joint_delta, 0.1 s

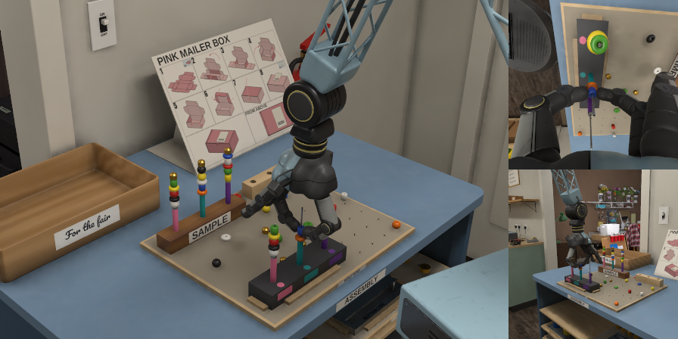R joints -11 31 5 127 -7 19 4, 562 144 117, 5 2 -100, 95 31 6, 10, tips 0 -20 158, 30 111 168, 0 14 160, -30 111 167. Torso joints 617. Camera -453 796 919, 77 -42 -49, -47 -88 1

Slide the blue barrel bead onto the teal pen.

R500500500500500500500501t500499500i500501500m500501500r500500500
